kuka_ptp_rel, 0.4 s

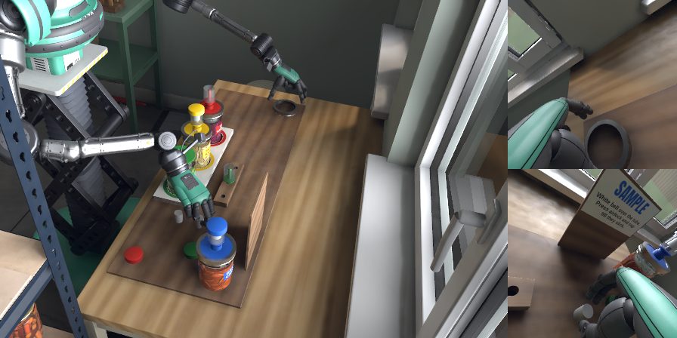R joints 28 44 -49 95 9 -71 77, 514 -270 47, 5 -3 -100, 87 -50 6, 31, tips 15 24 124, 23 69 125, 6 70 125, -10 40 66, -21 40 59. L joints 52 43 -63 62 41 -44 43, 620 362 58, 0 0 -100, -97 -25 0, 96, tips 15 12 123, 24 -105 124, 6 -106 126, -10 -40 66, -22 -39 59. Torso joints 355. Base. Camera 806 -1079 963, -14 74 -65, 97 25 7

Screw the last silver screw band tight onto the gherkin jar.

R: PTP_REL {A1 -0.10, A2 -0.24, A3 -0.12, A4 -0.54, A5 -0.27, A6 0.43, A7 0.11}
R: GRIP(28.6)
R: SET_thumb({thumb_x -0.1, thumb_y 2.6, thumb_z 0.0})
R: SET_index({index_x 0.0, index_y -2.5, index_z 0.0})
R: SET_middle({middle_x 0.0, middle_y -1.6, middle_z 0.0})
